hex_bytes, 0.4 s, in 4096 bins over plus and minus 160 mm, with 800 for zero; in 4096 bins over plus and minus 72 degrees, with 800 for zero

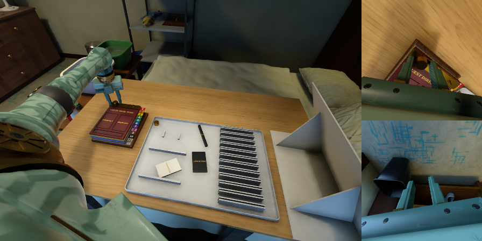R 314 906 -396, 38 91 -18, 4 18 98, 30. L -312 504 613, 0 100 0, 96 0 27, 34. Base. Head 39 46. Camera 1362, 0 72 70, 100 0 0

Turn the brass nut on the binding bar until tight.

800800800800800800BA98077F67FB7FB807259B16800800800800800
